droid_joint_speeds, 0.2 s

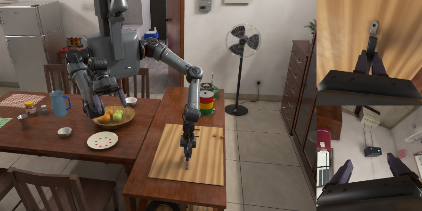R joints 49 -3 2 103 -17 -101 13, 674 -225 621, 78 0 -62, 0 100 0, 94. L joints 61 37 -99 73 -58 -14 -94, 474 269 62, 0 0 -100, -62 -79 0, 19. Torso joints 562. Base. Camera 1670 -490 1144, -80 38 -46, 44 90 -3

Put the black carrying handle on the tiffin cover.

[0.00, 0.00, 0.00, 0.00, 0.00, 0.00, 0.00, 0.00, 0.00, 0.00, 0.00, 0.00, 0.00, 0.00, 0.00, 1.00, 0.000, 0.000, 0.000, 0.00]
